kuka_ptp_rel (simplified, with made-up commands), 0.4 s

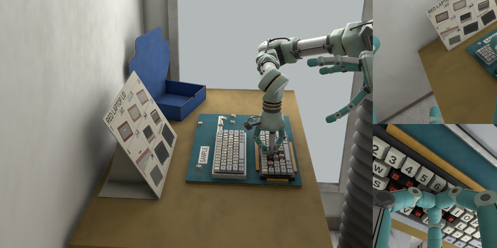R joints 57 59 -71 124 -144 109 -36, 384 -284 39, 1 1 -100, -46 -89 -1, 0, tips 0 -7 132, 7 4 133, -7 4 133. L joints 95 47 -71 138 -147 71 -46, 482 41 402, 68 -63 -37, -67 -74 5, 142, tips 0 82 147, 71 -41 147, -71 -41 147. Torso joints 386. Camera 1204 839 802, -38 -82 -43, -90 43 -2

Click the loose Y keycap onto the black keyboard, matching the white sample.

R: PTP_REL {A1 -0.72, A2 -0.36, A3 -0.26, A4 -1.00, A5 -0.22, A6 -0.96, A7 -0.09}
R: GRIP(0.6)
R: SET_thumb({thumb_x 0.0, thumb_y 2.3, thumb_z -2.3})
R: SET_index({index_x -4.0, index_y -2.2, index_z -4.2})
R: SET_middle({middle_x 4.8, middle_y -2.5, middle_z -4.3})
L: PTP_REL {A1 -0.18, A2 -0.17, A3 -0.13, A4 -0.66, A5 0.21, A6 -0.40, A7 -0.32}
